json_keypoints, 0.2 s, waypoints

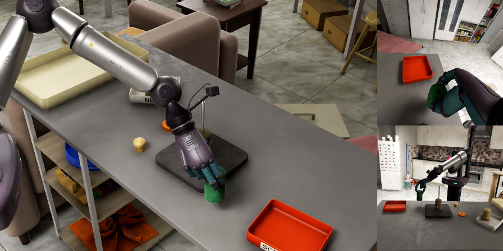R 624 -74 129, 39 0 -92, 1 -100 0, 44, tips 16 16 124, 24 74 125, 7 75 125, -10 43 56, -22 42 51. Base. Camera 371 -842 889, 19 78 -60, 97 -24 0
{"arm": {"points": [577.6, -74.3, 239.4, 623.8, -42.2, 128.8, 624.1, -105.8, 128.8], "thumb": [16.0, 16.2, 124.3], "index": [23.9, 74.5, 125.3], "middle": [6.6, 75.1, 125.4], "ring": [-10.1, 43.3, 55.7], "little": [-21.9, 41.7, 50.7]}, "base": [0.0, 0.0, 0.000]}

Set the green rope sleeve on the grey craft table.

{"arm": {"points": [576.4, -78.0, 195.7, 623.2, -54.7, 85.0, 622.1, -103.7, 85.0], "thumb": [18.0, 44.3, 117.3], "index": [22.0, 59.8, 122.3], "middle": [6.1, 60.3, 120.2], "ring": [-10.2, 43.6, 55.5], "little": [-21.1, 40.9, 51.6]}, "base": [-0.3, 0.7, 0.000]}
